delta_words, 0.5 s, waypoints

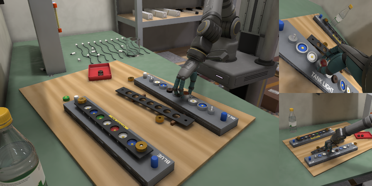R 146 348 641, 0 100 0, -81 0 -58, 26, tips 13 18 105, 18 57 105, 3 57 105. Base. Camera 411, -1 47 88, 100 3 0

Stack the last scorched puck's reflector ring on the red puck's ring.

R left 1 up 6 away 1 open 5t500497500i500503501m500503500 B500500500
